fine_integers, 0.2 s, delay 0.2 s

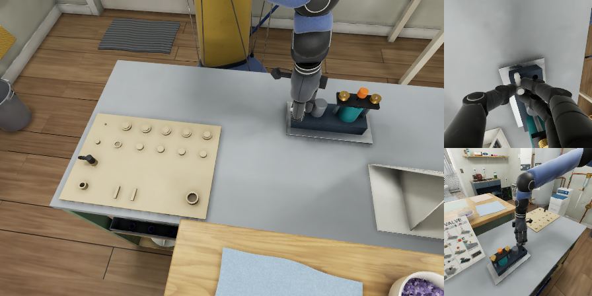R 824 -23 90, -2 19 -98, -77 62 14, 4, tips 0 -13 176, 15 13 178, -15 12 178. Base. Camera 1215 -357 704, -47 11 -88, 26 96 -2
82410,-2314,9031,-13030,27704,2821,375,0,-1334,17559,1517,1344,17765,-1517,1239,17750,0,0,0

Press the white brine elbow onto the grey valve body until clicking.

82446,-2365,7988,-13028,27781,2827,0,0,726,16532,1517,-650,16870,-1517,-278,17112,2,8,2
